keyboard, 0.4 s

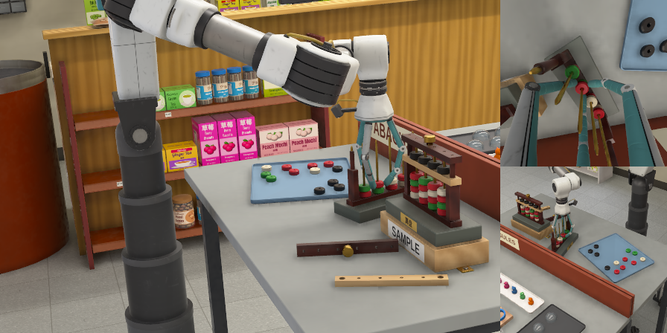R 243 552 1724, 0 100 -1, 49 0 87, 26, tips 0 -21 199, 14 9 199, -18 10 200. Base. Camera 1468, -2 28 96, 100 8 0

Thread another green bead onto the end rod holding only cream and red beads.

> a1 r61 s1 z17 thumb 0 -5 0 index 8 5 0 middle -6 3 1
